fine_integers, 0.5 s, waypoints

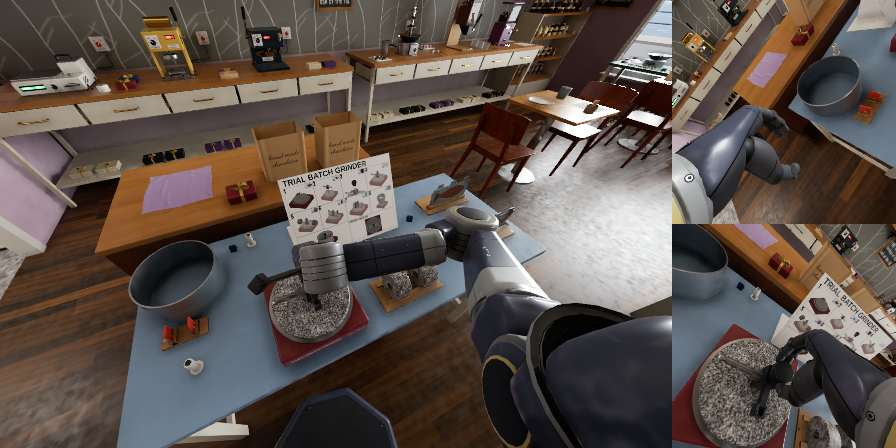R 404 -2 198, 1 0 -100, 99 14 1, 29, tips 7 24 123, 25 66 125, 8 71 125, -10 43 56, -22 42 51. L 372 602 284, -2 -1 -100, -97 25 2, 52, tips 15 -14 125, 24 -80 125, 6 -80 125, -10 -40 66, -22 -39 60. Base. Camera 111 -12 692, 67 -15 -73, -21 -98 0
40429,-250,19765,20577,23701,116,2925,654,2440,12312,2525,6633,12489,808,7096,12502,-1000,4317,5586,-2173,4210,5085,37218,60173,28431,19125,-24636,-66,5173,1538,-1357,12455,2360,-8020,12511,634,-8041,12540,-1046,-4015,6607,-2159,-3890,6016,0,0,0

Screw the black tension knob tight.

40567,-677,19774,20719,23537,-11,3369,617,2150,12353,2568,6931,12540,796,7347,12560,-1030,4273,5609,-2120,4167,5118,37191,60064,28503,19132,-24650,-91,5156,1538,-1371,12455,2354,-8001,12510,648,-8072,12530,-1055,-4021,6604,-2114,-3816,5967,-4,1,-1
